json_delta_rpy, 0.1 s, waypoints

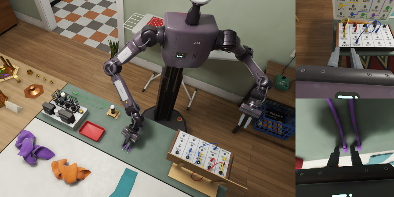R 484 -340 16, 51 -37 -77, 58 81 0, 26. L 422 371 239, 69 -39 -62, -49 -87 0, 26. Base. Camera 1021 -272 1277, -59 5 -80, 0 100 7

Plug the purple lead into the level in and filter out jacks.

{"right": {"position": {"x": 0.5, "y": 0.7, "z": -1.1}, "rotation": {"roll": 0.3, "pitch": 0.2, "yaw": 0.2}, "grip": 0.00}, "left": {"position": {"x": 0.4, "y": -0.1, "z": 0.1}}, "base": {"forward": 0.2, "left": 0.1, "turn_left": 0.1}}
